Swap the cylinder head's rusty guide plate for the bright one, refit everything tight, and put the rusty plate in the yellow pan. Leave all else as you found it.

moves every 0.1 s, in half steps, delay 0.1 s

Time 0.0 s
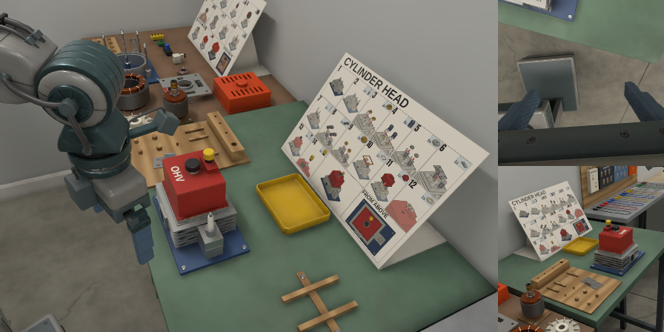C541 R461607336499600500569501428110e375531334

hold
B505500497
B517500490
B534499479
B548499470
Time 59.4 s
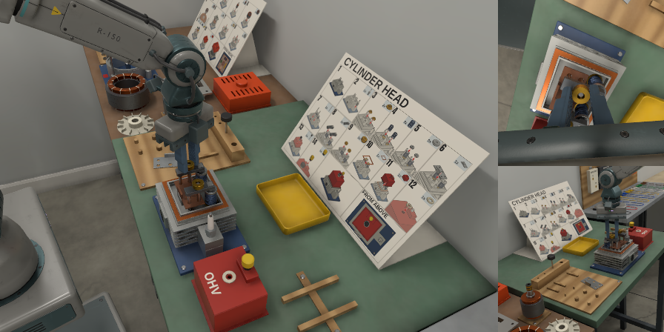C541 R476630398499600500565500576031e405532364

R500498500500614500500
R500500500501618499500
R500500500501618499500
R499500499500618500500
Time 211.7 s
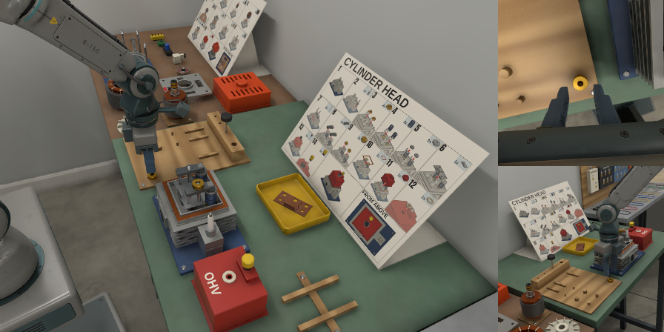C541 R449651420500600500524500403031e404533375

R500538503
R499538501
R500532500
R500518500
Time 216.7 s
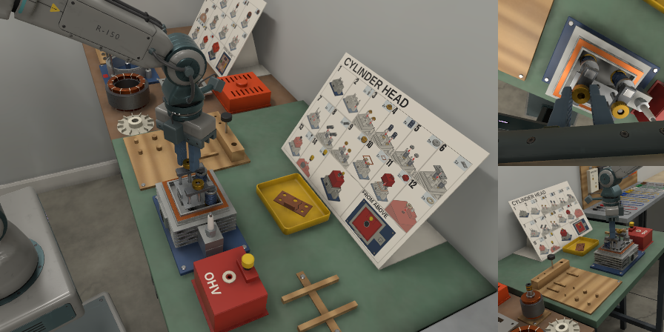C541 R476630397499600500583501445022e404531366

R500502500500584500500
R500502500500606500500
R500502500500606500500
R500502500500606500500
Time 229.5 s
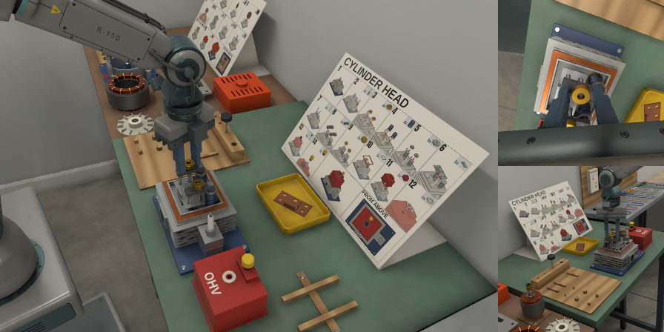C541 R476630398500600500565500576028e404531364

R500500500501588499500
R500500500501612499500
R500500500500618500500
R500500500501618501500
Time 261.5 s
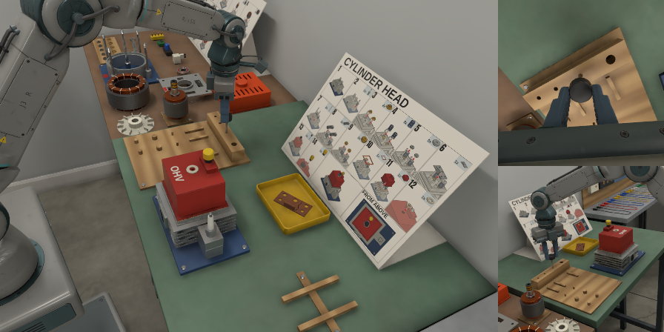C541 R492640458499600499499499400028e431554401

R499434496500498500500
R498418489500494500500
R495420469500484500500
R491430446500472500500
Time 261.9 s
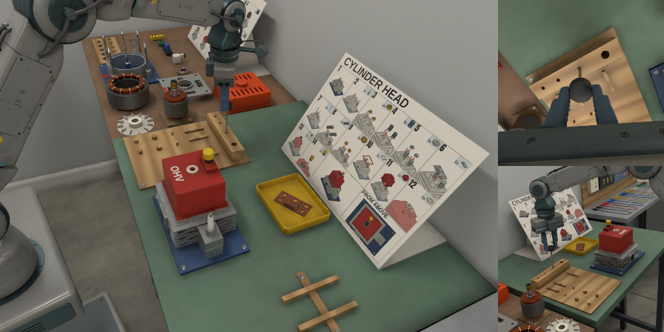C541 R491627457500600499502499400028e428549397

R487446430500466500500
R485454429500462500500
R485458429499462501500
R487458427499462501500
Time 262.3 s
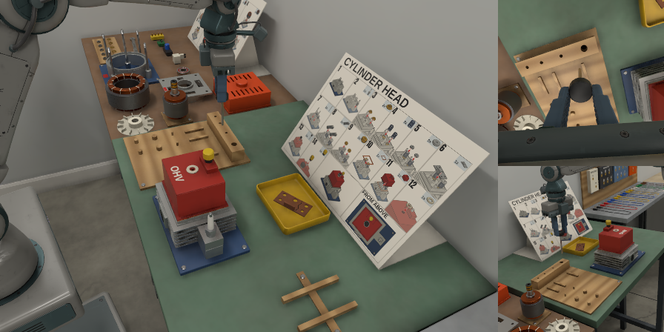C541 R489616443500600500527500404028e422541386

R487458427500462500500
R486460426500462500500
R487460427499462501500
R487458427499462501500
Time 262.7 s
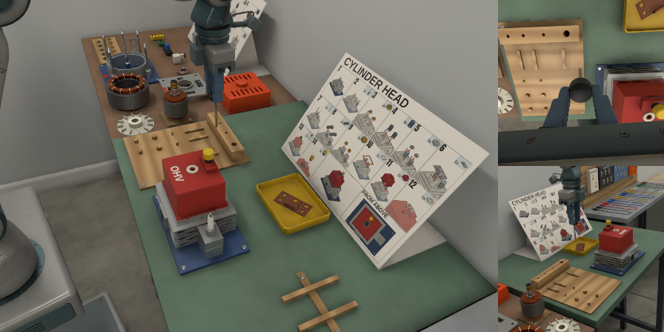C541 R486607428500600500551500414028e415536376

R487458427500462500500
R486458426500464500500
R487460427500464500500
R488462429500462500500
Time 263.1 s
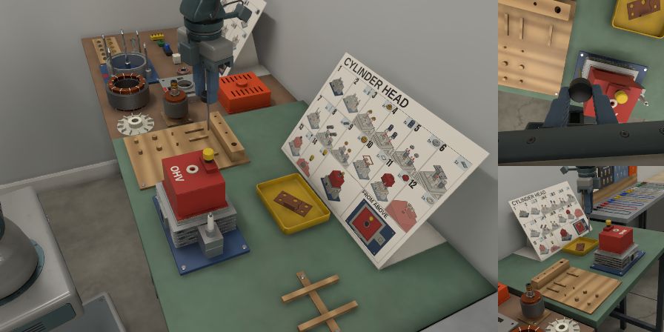C541 R483599414500600500572500430028e407532367

R487468427500462500500
R485474429499462501500
R485484429499462501500
R488494432500464500500
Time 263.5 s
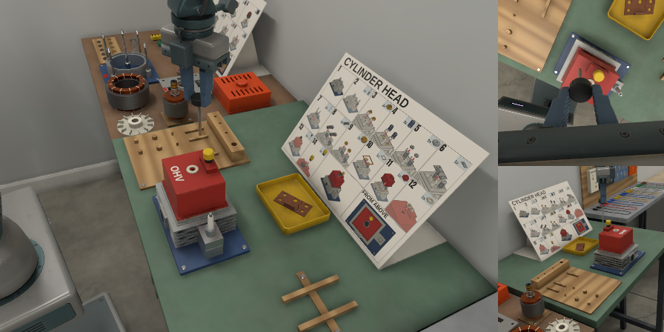C541 R481593399500600500588500452028e400530361

R491522446500472500500
R494550467499482499500
R498556486
R499540496500498500500
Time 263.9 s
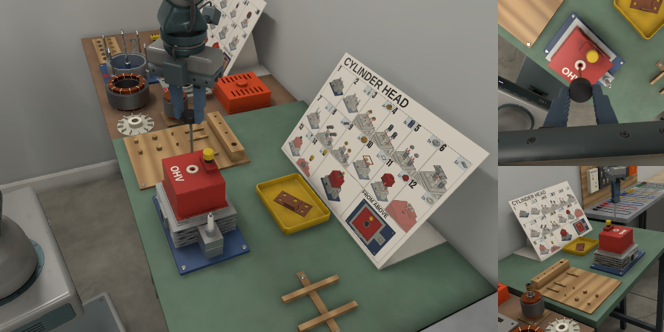C541 R479599390500600500595500468028e397530359

R500520500
hold
hold
hold
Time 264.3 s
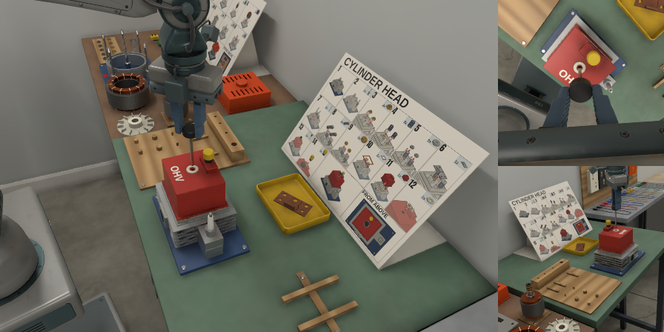C541 R479603389500600500595500468028e397530359

R500500500499500499500
R500504500
R499506501497500497500
R499508501
R497510500
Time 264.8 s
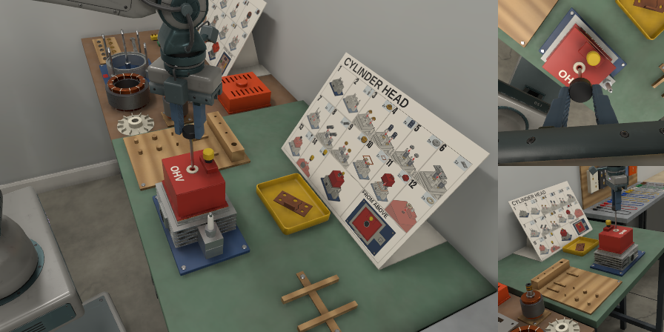C541 R479603390501600499595498468028e396530359

R497512500
R500512500
R501510501
R500512500
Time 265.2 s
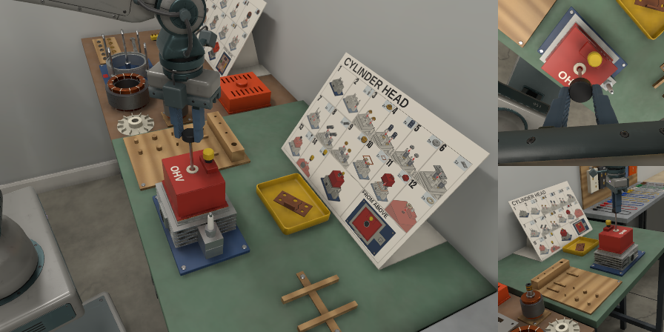C541 R478606390501600499595498468028e397530359

R500512500
R500512500
R500510500
R500510500
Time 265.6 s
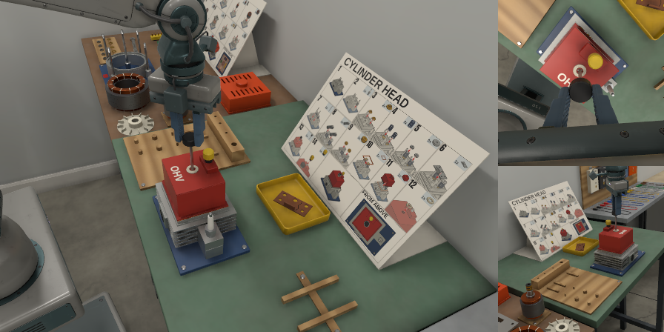C541 R478608390501600499595498468028e397530360

R500510500
R500512500
R500512500
R500512500
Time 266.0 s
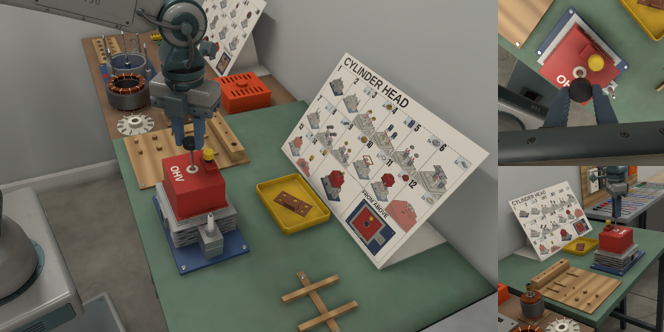C541 R478611390501600499595498468028e398530360

R500512500
R500512500
R500510500
R500510500
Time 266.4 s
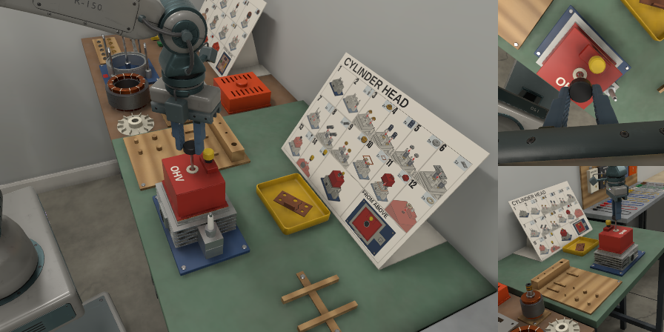C541 R478613390501600499595498468028e398530360

R501512499
R501512499
R500512500
R499510499
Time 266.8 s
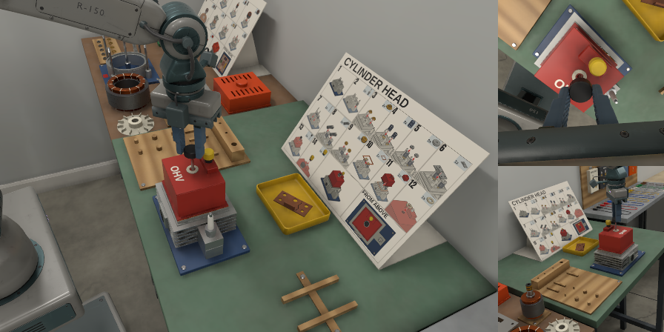C541 R479615390501600499595498468028e399530360

R500510500
R500512500
R500512500
R500512500
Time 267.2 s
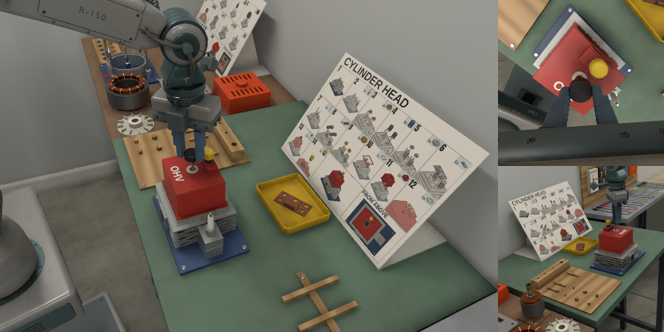C541 R478618390501600499595498468028e400530361

R500512500
R500512500
R500510500
R500510500
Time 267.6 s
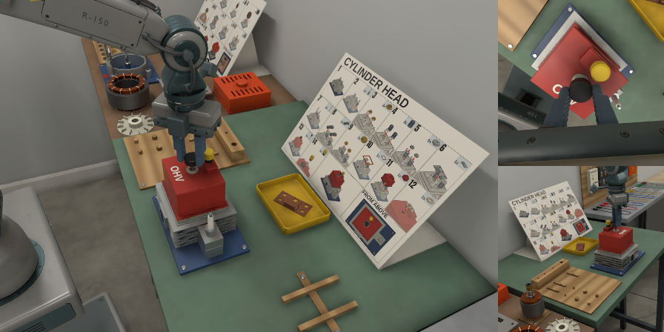C541 R478620390501600499595498468028e400530361

R500512500
R500512500
R500512500
R499508499
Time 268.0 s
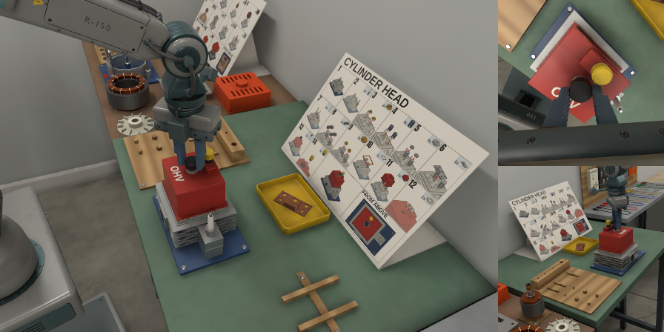C541 R479623390501600499595498468028e401530361

R500500500
hold
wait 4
R499500499500546500500
R497500500501592499500
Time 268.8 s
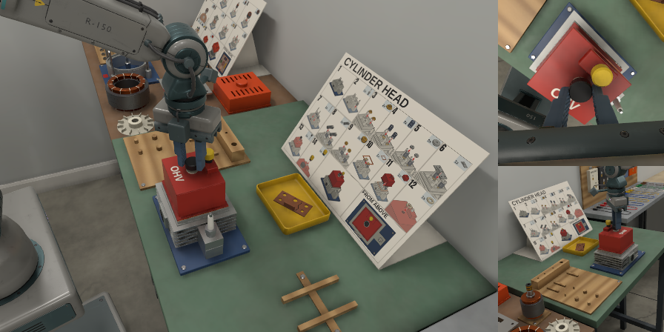C541 R479623390501600499594498467028e401531361

R497500500501616499500
R499500501503618497500
R499500501503618497500
R500500503503618497500
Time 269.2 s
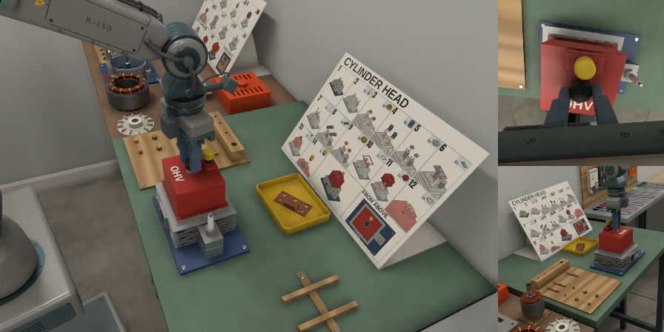C541 R478623390501600499542498409028e401530362

R500500503503618497500
R500500503503612497500
R501500501501574499500
R500500500503524500510
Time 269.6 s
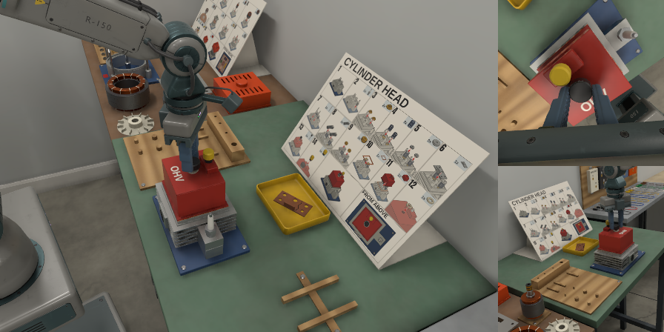C541 R478623391501600498466498406028e401531362

R499500499504462502508
R499500496503414503500
R500500497500390503500
R500498497499386501500
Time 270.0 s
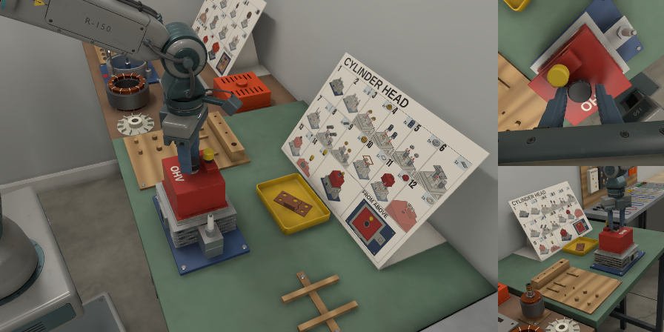C541 R478623390500600500498500400036e401531362

R502498496500386500500
R502498496500386500500
R503500497500386500500
R503500497499394501500
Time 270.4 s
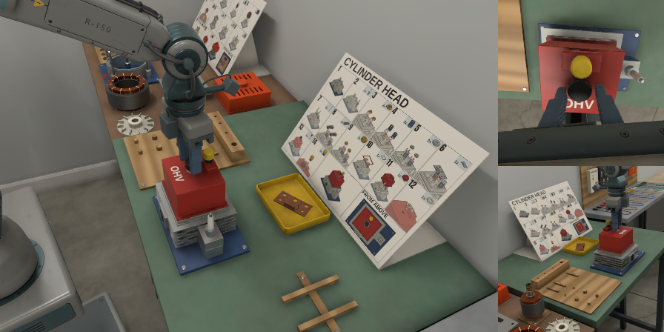C541 R478622390500600500570500429036e401531361

R503500497500430500500
R500500500500478500479
R499500501500540500500
R497500503500586500500
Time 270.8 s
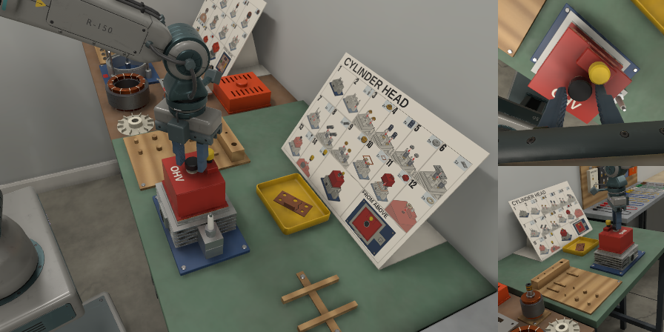C541 R478622389500600500591500459029e402531361

R497500503500610500500
R498500504500614500500
R498500504500614500500
R501500504500614500500
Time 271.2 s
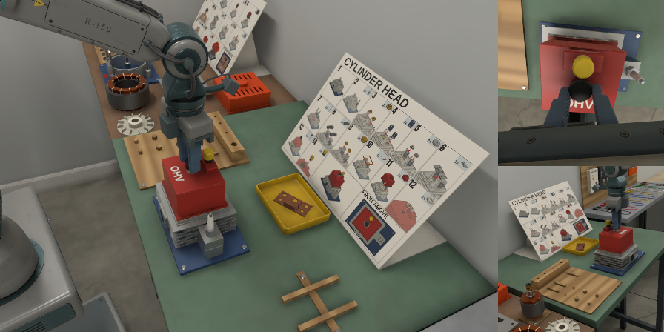C541 R478622390500600500539500408028e401531362

R501500504501614499500
R503500503501606499500
R501500501500570500500
R501500499500522500510
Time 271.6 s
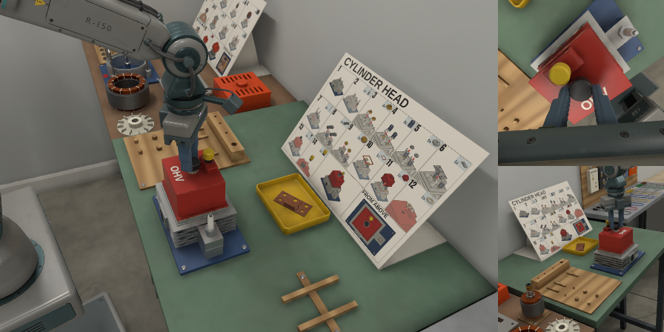C541 R478622391500600500466499406028e401531362

R500500497500462500508
R502500496500414500500
R500498497500390500500
R500498497500386500500
